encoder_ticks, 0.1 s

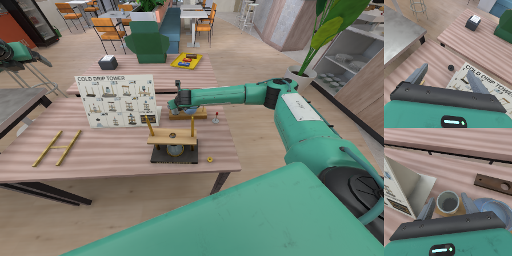R joints 80 36 -97 97 -144 55 70, 737 -126 855, 71 13 -69, 19 -98 1, 67. L joints 90 46 -68 73 -123 71 35, 836 417 1123, 72 12 -69, 16 -99 0, 101. Torso joints 576. Base. Camera 129 -25 1362, 61 -21 -77, -33 -94 0
2961,2454,949,3152,414,2676,2843,67,3068,2573,1271,2884,644,2862,2444,101,576,0,0,2048

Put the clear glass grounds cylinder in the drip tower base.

2955,2448,942,3141,403,2666,2850,67,3069,2573,1271,2884,644,2862,2444,101,575,0,0,2048
